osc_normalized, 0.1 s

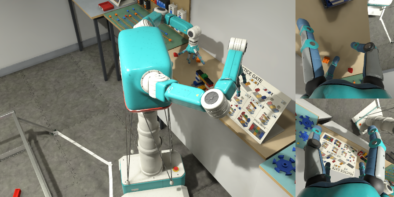R 383 -293 408, -1 0 -100, -15 99 0, 126, tips 0 -73 123, 72 0 123, 0 72 123, -72 0 123. L 354 334 121, -4 1 -100, -67 -75 2, 44, tips 0 29 123, 92 0 112, 0 -29 123, -96 0 109. Base. Camera -108 -1381 1375, 6 74 -67, 99 -13 -5

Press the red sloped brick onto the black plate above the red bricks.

[0.000, 0.000, 0.000, 0.000, 0.000, 0.000, -1.00, 0.000, 0.000, 0.000, 0.000, 0.000, 0.000, 0.000, 0.000, 0.000, 0.000, 0.000, 0.000, -0.038, 0.147, -0.036, -0.002, 0.019, 0.112, 0.30, 0.000, 0.000, 0.000, 0.000, 0.000, 0.000, 0.000, 0.000, 0.000, 0.000, 0.000, 0.000, 0.000, 0.000, 0.000]
